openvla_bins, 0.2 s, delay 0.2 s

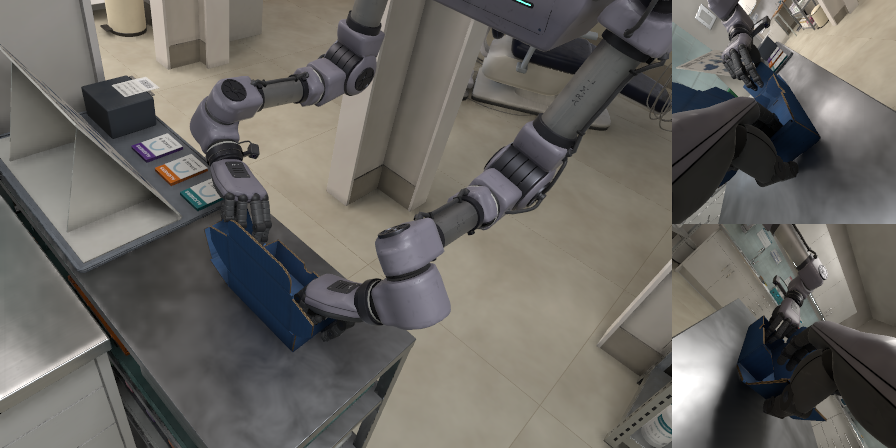R -156 26 870, -8 98 18, 67 19 -72, 49, tips 16 9 125, 23 73 125, 5 73 125, -11 40 66, -27 37 59. L -29 165 811, -37 72 59, 70 64 -33, 26, tips 15 -26 125, 22 -67 125, 5 -67 125, -11 -40 65, -27 -38 59. Base. Camera 697, 15 -72 -68

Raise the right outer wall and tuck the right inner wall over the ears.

133 134 126 127 128 128 73 128 133 127 128 128 128 128 128 128 128 128 128 128 128 128 128 128 128 128 128 128 70 128 128 128 128 128 128 128 128 128 128 128 128 128 128 128 128 128 128
